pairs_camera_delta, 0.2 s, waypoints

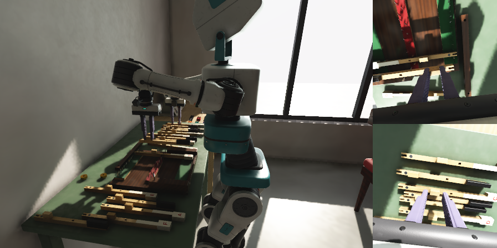R -71 -14 1402, 1 94 34, 98 5 -17, 36. L -188 63 1011, 1 94 35, -98 -5 17, 25. Base. Camera 525, -1 -94 -34

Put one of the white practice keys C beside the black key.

R: position x=+0 y=+0 z=+0 | L: position x=-25 y=+19 z=-24 rotation rx=-0.2 ry=+0.0 rz=+0.0 grip=-10 | base forward=+0 left=+0 turn_left=+0.0
